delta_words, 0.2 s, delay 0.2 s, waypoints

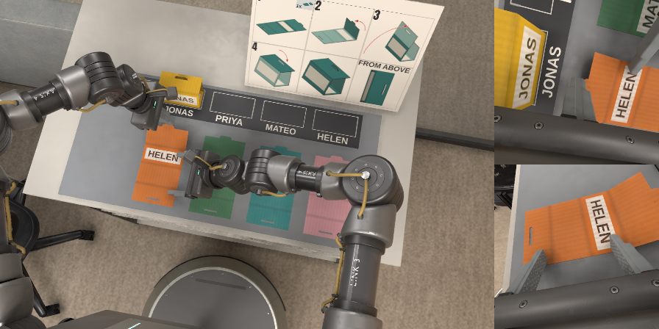R -195 1078 228, -76 63 15, 19 0 98, 90. L -218 1057 368, 34 94 -5, -19 1 -98, 0. Base. Camera 1879, -1 97 23, 100 1 0

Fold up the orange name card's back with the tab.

R right 2 down 5 away 1 tipright 1 L right 1 down 20 away 5 tipnear 1 B500500499
